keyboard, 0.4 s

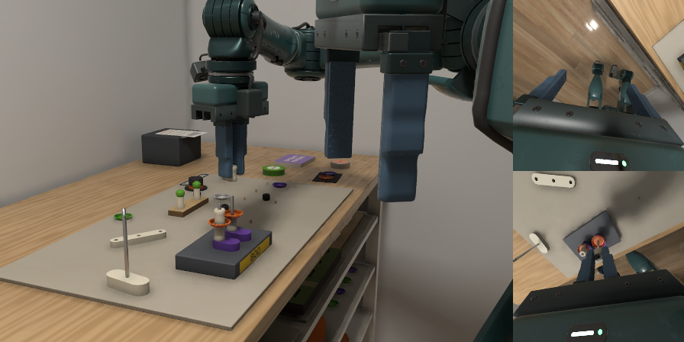R -35 181 769, 0 100 -1, 65 1 76, 15. L 73 80 367, 0 100 0, -14 0 99, 110. Base. Camera 1165, 0 24 97, 100 0 0

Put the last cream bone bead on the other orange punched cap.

R> d1 f11 s1 x5
